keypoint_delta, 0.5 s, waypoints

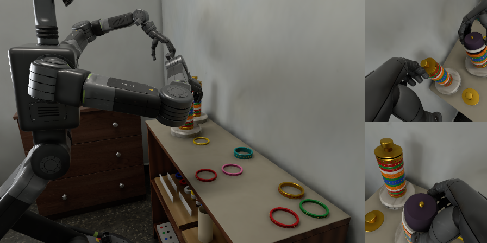R 15 299 1164, -24 86 45, 88 0 47, 64, tips 15 8 124, 21 87 125, 4 85 125, -13 81 122, -27 83 109. L -103 143 1360, 0 100 0, -98 0 18, 67, tips 15 -6 124, 21 -88 125, 4 -88 125, -13 -88 121, -27 -90 108. Base. Camera 475, 0 34 94, 100 1 0

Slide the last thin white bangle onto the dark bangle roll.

R505513491506487525475487508t500508500i500497500m501494499r500498500l500498500 L500500500496500501505500499t500500500i500500500m500500500r500500500l500500500 B500500500
